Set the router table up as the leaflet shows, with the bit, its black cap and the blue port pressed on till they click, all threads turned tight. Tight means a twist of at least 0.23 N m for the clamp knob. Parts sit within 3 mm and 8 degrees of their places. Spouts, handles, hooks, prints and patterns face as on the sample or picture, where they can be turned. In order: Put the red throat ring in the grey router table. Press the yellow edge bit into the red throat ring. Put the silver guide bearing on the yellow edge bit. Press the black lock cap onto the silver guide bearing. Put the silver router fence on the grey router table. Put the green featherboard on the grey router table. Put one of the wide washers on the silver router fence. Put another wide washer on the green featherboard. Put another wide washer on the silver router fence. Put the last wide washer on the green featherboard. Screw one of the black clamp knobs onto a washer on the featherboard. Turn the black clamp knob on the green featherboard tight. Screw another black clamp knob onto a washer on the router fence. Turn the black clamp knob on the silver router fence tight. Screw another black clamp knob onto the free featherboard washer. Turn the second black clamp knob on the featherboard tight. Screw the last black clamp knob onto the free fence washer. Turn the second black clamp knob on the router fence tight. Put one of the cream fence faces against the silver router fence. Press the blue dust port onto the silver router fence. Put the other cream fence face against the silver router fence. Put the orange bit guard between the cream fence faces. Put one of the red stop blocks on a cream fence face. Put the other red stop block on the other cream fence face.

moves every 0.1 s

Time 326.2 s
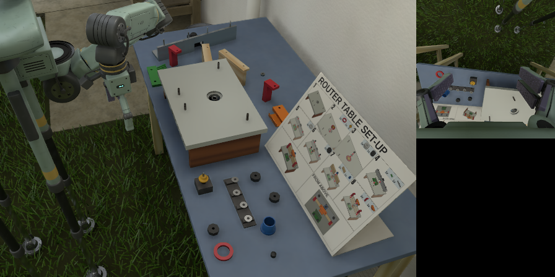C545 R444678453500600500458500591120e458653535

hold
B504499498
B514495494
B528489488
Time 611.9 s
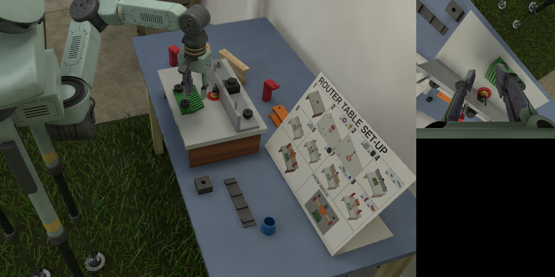C545 R491702506500600497409501542042e408655542

R513493490499481501500e517498499
R512494490499481501500e517502500
R512494491499481501500e514497497
R512494491499481501500e516500498
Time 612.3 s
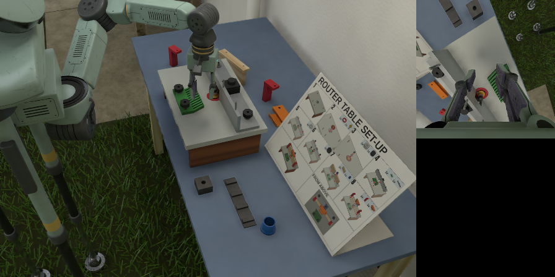C545 R497699502499600495401499515042e415654541

R513493490499481501500e517502499
R512494491499482501500
R512494491499482501500
R512493490499481501500e515499496
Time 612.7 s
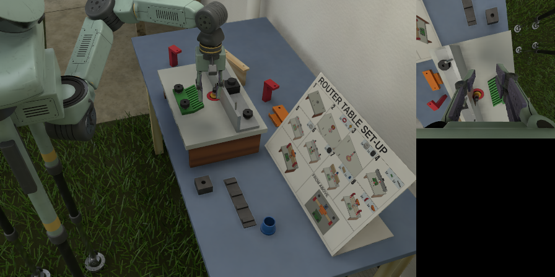C545 R502696498498600493401498488042e422652539

R512493491499481502500e517504498
R513494491499481502500e515498495
R512494490499481501500e515500496
R512495490499481501500e517504497
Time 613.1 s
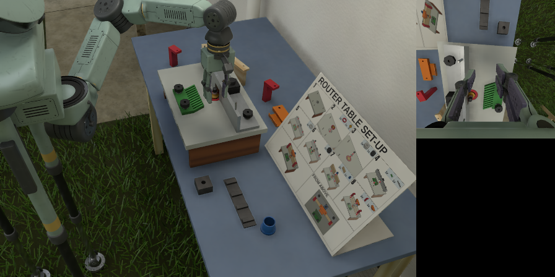C545 R506694494498600492407495464042e428652538

R512496491499481502500e515500495
R512497491500482502500e513495493
R512497490500482502500e514498494
R511498492499483502500e515505497
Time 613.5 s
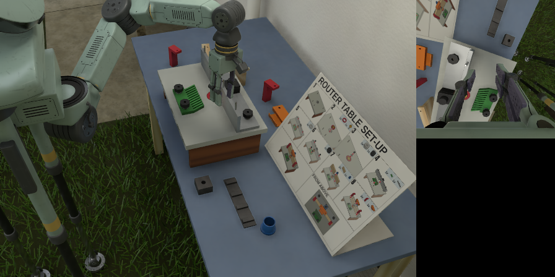C545 R512692490497599490422491437042e435652536

R510499493499485502500e513504497
R509499494500487501500
R507499494500489501500
R505499495500492501500
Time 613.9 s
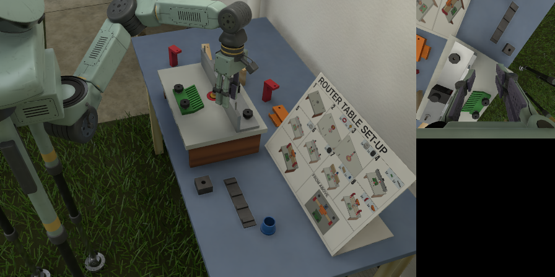C545 R515692488497599489434490425042e439652534

R504499497500494501500
R503500498500496500500
hold
R500500500499499500500
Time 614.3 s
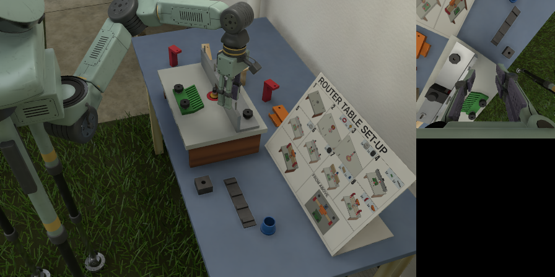C545 R517692486497599489439489421042e440651533

hold
R500500500500500500500
hold
hold
